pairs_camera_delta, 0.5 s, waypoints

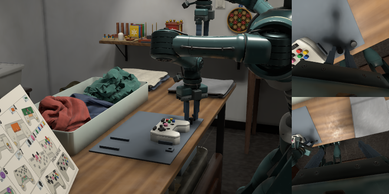R 240 -253 1706, 1 96 29, 37 -27 89, 110. L 173 74 1532, 1 96 29, 92 -12 38, 29. Base. Camera 1381, -1 -96 -29

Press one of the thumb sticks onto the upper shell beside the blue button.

R: position x=+0 y=+0 z=+0 | L: position x=+0 y=-1 z=-1 grip=-29 | base forward=+0 left=+0 turn_left=+0.0
